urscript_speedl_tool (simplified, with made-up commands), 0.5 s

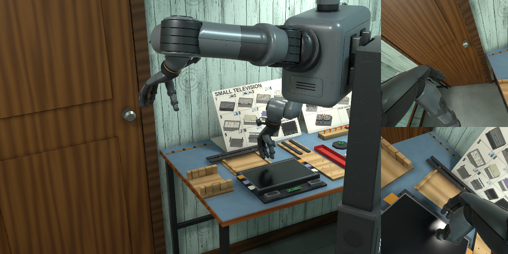R 284 882 1741, 15 93 -34, -37 37 85, 37, tips 17 20 123, 26 75 125, 6 72 124, -13 40 67. L -123 532 1464, 0 100 -1, 81 0 -59, 96, tips 17 13 122, 29 -106 123, 6 -107 125, -18 -107 121. Base. Camera 968, -2 39 92, 100 5 0

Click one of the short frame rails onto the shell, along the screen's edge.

right: speedl(in_tool([0.000, 0.000, 0.000, 0.00, 0.00, 0.00]), a=5)
right: rq_move(67)
right: set_thumb([0.000, -0.057, -0.004])
right: set_index([0.005, 0.052, -0.004])
right: set_middle([0.000, -0.049, -0.093])
right: set_ring([0.000, 0.000, 0.000])
left: speedl(in_tool([0.000, 0.000, 0.000, 0.00, 0.00, 0.00]), a=5)
left: rq_move(0)
left: set_thumb([0.000, 0.000, 0.000])
left: set_index([0.000, 0.000, 0.000])
left: set_middle([0.000, 0.000, 0.000])
left: set_ring([0.000, 0.000, 0.000])
set_base([0.000, 0.000, 0.000])
